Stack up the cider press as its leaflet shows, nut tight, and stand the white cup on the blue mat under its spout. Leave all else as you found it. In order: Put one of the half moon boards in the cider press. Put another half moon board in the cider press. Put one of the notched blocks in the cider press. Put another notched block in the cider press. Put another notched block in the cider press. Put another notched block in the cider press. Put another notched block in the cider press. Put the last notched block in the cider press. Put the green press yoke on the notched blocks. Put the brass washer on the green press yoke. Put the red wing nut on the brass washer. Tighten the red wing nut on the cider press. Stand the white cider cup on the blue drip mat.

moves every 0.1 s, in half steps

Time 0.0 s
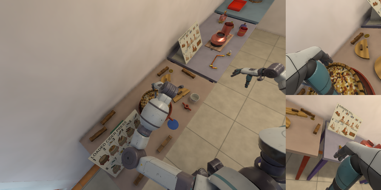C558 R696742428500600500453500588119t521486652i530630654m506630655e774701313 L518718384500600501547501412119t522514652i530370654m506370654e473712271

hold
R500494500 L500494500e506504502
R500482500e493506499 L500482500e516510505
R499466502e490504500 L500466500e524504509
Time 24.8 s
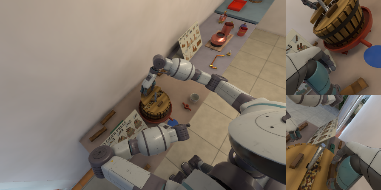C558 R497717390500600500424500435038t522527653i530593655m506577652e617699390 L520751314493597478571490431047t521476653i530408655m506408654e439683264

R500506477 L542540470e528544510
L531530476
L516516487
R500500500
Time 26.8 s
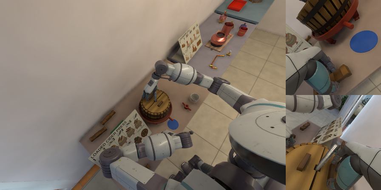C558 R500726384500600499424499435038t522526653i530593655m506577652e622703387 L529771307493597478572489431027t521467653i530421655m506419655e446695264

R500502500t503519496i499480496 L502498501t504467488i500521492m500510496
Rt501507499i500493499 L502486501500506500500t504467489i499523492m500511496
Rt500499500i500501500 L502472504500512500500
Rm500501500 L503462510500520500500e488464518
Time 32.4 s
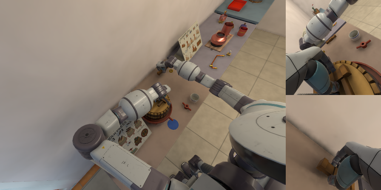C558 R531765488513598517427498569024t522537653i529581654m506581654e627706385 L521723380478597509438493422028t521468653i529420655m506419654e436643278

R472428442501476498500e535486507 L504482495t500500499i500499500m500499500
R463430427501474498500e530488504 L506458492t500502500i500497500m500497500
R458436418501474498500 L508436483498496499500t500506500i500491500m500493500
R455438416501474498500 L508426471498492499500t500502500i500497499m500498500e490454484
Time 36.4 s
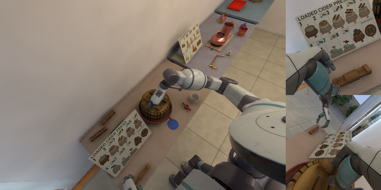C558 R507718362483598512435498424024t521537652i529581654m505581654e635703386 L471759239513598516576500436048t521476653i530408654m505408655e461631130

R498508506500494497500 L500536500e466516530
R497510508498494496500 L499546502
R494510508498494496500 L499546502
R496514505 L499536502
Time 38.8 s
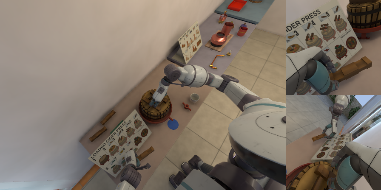C558 R512710363485598511438499422038t521529653i529587654m505586654e636698389 L473750275521598497551486415024t522464653i529419654m505420654e440645154

R564480548497502498500i500505500 L495430590501508498500
R574500561497502498500 L493424586
R578518569 L494422582504496498500
R576528575498502499500t500500501 L499420578507490498500
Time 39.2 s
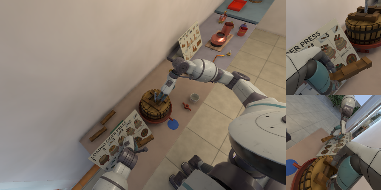C558 R527709375487599509437498422048t522524653i529592654m505592654e652693389 L472734294522597497549487414024t522464653i529419654m505420654e433647167

R573538578m501500501 L505422578508488499500e472498562
R572540577e576470484 L511424580509486502500
R570544576 L525432584509482502500
R568542579503502500500 L538440587509482502500
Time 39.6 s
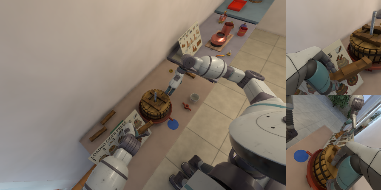C558 R540715389487599508437498423048t522524654i529592654m506592655e669687385 L473719309522597504556491418024t522464653i529419654m505420654e427648182

R566548578 L550454588508484503500
R565544579503500502500 L559462590506484505500e474524648
R563548578503500502500 L567474589503484505500e482522664
R562548580 L570480589502484504500e494520669
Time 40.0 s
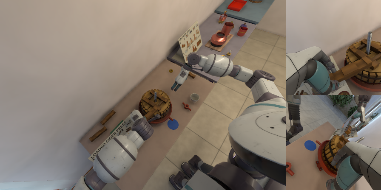C558 R555725406486599509436498423048t522524654i529592654m506592655e679683382 L485710327519597512566496425024t522464653i529419654m505420654e422652212

R563546581503502500500 L573486586502486504500e508524667
R563546581504502501500 L572494583502486504500e520526661
R561546581 L568502575502488504500e528524645
R559542583503502500500 L557506566502490504500e531520619
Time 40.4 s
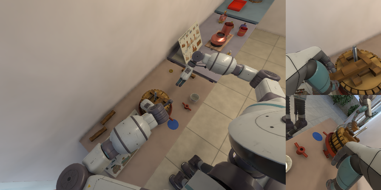C558 R570736426485598511436499424048t522524654i529592654m506592655e683682380 L501707347515598515575499434024t522464653i529419654m505420654e425657246

R559544583501504498500 L540520547e525522578
R559542583501504498500 L520524529502498501500e518520542
R558540582500504497500 L508518512
R557536586499506494500
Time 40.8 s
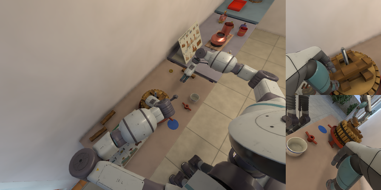C558 R583745443485598511434498425048t522524654i529592654m506592655e681683380 L507712355513598516577500436024t522464653i529419654m505420654e429661258

R558536587499506494500
R558538587498506493500
R557536589496506492500e445502528
R554534589496506489500 Lt502469489
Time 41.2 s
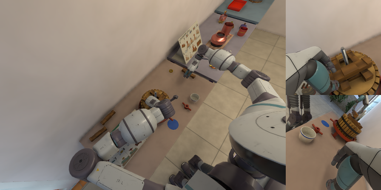C558 R596753462489599508431498428048t522524654i529592654m506592655e671686385 L507712354513598516577500436024t522464653i529419654m505420654e429661258

R549528583497506490500
R542526569498506493500
R532520553498506493500
R523514539
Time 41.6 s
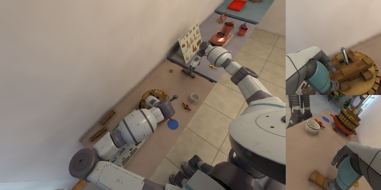C558 R605759476493600505428498431048t522524654i529592654m506592655e656685392 L507712355513598516577500436024t521464653i529420654m505420654e429661258

R511506522
hold
hold
hold
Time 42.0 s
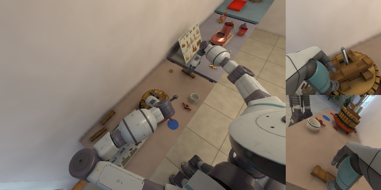C558 R607760479494600505427500431048t522524654i529592654m506592655e652684393 L507712354513598516577500436024t521464653i529420654m505420654e429661258

R498518499 L500502503501502498500
R497538500 L501504508501504498500
R496548499 L500508510501504498500
R499544502 L500508510504504498500
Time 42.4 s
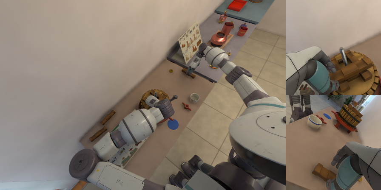C558 R607765479494600505427500431048t522524654i529592654m506592655e648686394 L507712355514598516575500434024t521464653i529420654m505420654e429662257

R500536500 L501510506
R500522500t500503500i500499501m500498500 L500510500
R500510500501502498500t500506500i500496501m500494500 L501512498
Rt500509500i500492500m500491500 L501514498
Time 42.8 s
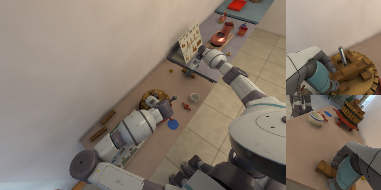C558 R607771479495600506427500432044t522527654i529591655m506590655e645687394 L507715357515597517574501433024t521464653i529420654m505420654e429663256

Rt500511500i500490500m500489500 L500514500
Rt500510500i500489500m500494500 L500512500
Rt500504500i500494500m500494500
Rt500501499i500498499m500498499
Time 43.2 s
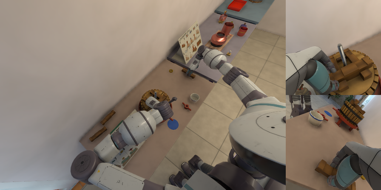C558 R606771479495600506427500432027t522534654i529581656m506582655e645687394 L507717356515597518574501433024t521464653i529420654m505420654e430665256

Rt501513496i500492497m500494498
Rt502525492i500486495m500492496
R500498500t503533488i500480493m500489495 L500504500t501476492i500516495m501509497
R498486499500504500500t503533488i500479493m500488495 Lt500492498i500505499m500503499
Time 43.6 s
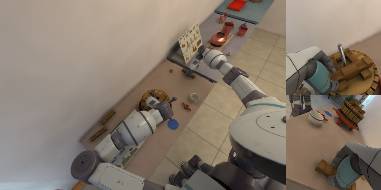C558 R607771479495600506427500432024t522536653i530580654m506580655e645687394 L507717357515597518574501433024t521464653i529420654m505420654e430665256

R494474495500512500500t503533488 Lt500501500i500499500m500499500
R486468489500518500500
R473462479500524503500e575502476 L500500500i500499500m500499500
R453454466500528503500t503531489 L495480496499504502500t500501500i500499500m500499500
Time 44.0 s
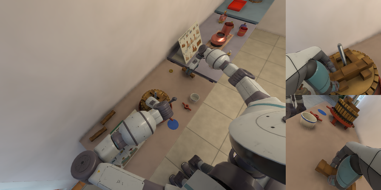C558 R604767477496600506421501439024t522536653i530580654m506580655e657688390 L507717357515597518574501433027t521466653i529418654m505418655e430665256

R437448450500530503500i499481494m501489496 L491460493499506502500t500502500i500497500m500497500e487464490
R426446442499528504500t502530490 L479440488497514500500t500506500i500494500m500494500
R423446439499526504500 L465434490496522502500t500502500i500498500m500498500
R420450439499522504500t502529490i500481494 L444440494495530503500t500504500i500496500m500497500
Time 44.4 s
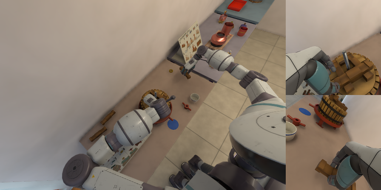C558 R589755465497600508409501459024t522536653i529580654m506580655e672687384 L503706355515598514567500426036t521470653i529413654m505413655e426656250

R419452441500520503500e533488488 L426454497492536504500t500506500i500494500m501495500
R418454440499520502500t502528491i500482494m500490496e523488493 L406470499492538504500t500509500i500491500m501491500
R419452441498520503500e514490498 L396480502493538502500t500511500i500489500m500489500
R419452441498518503500t502527491 L389492504495536503500t500511500i500489500m500489500
